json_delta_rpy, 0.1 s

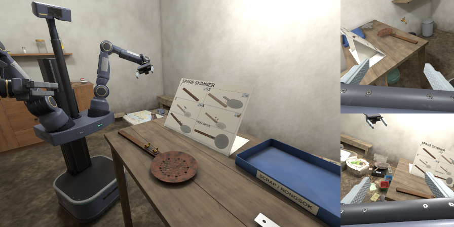R 392 -255 271, 26 95 -20, 91 -17 38, 110. L 371 372 267, 56 -74 -36, -82 -47 -31, 110. Base. Camera 1176 -554 400, -50 79 -35, 85 53 -3

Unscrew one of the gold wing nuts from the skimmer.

{"right": {"position": {"x": 0.4, "y": -0.4, "z": -0.2}}, "left": {"position": {"x": 0.4, "y": -0.4, "z": 0.0}}, "base": {"forward": 2.1, "left": -17.5, "turn_left": 2.0}}
